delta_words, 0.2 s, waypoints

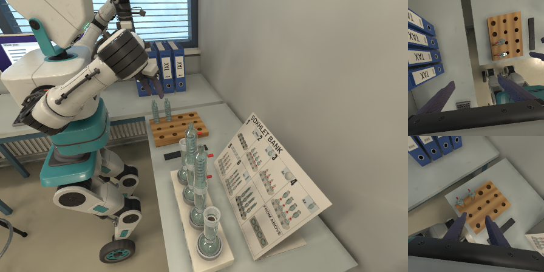R -219 417 813, 16 93 33, 90 0 -43, 56. L -368 320 1041, 0 100 0, 32 0 -95, 128. Base. Camera 672, 1 63 77, 100 -2 0

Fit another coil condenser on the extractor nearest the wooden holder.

R left 20 down 22 away 45 ccw 10 L right 0 tipaway 0 B500500500
